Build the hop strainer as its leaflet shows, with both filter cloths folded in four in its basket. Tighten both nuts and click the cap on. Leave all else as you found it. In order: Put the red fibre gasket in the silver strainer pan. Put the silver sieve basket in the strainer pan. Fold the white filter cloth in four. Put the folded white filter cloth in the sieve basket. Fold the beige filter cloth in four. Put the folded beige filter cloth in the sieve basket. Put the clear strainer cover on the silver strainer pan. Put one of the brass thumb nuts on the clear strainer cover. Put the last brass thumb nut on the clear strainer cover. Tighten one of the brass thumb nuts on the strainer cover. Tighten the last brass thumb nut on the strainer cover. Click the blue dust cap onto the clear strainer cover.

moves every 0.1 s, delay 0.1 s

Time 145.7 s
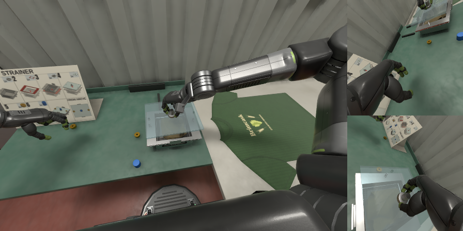C550 R500600337498600502418497558027t514525624i523567625m505567625r490543556l478542551e594523313 L384598312500600500441500419045t515483624i524423625m506423625r490460566l479461560e365548217 E491549

hold
hold
Rt503530490i498484495m500485494
hold
hold
hold
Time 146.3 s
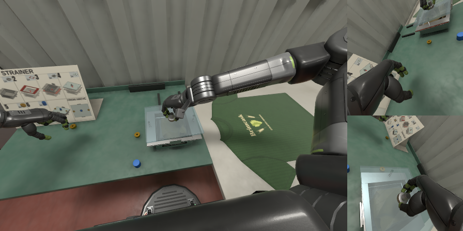C550 R500602335498600502418497557027t514525624i523567625m505567625r490543556l478542551e594525313 L384598312500600500441500419045t515483624i524423625m506423625r490460566l479461560e365548217 E491549

R501498499t503529490i498485495m501486494
R502499500
Rt503528490
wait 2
R501498499500501501500t503527491i498486496m499487495
R501499499500502501500
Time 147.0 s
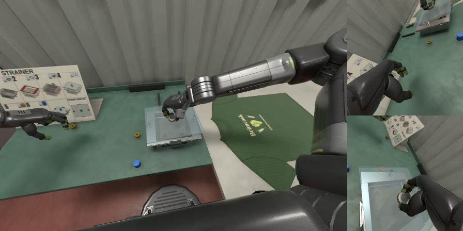C551 R500602335498600502418497557027t514525624i523567625m507567625r490543556l478542551e594525313 L384598312500600500441500419045t515483624i524423625m506423625r490460566l479461560e365548217 E491549

R501499499500503501500
R501499499501503500500
R501499499500502500500
R501499499500502500500
Rt504526492
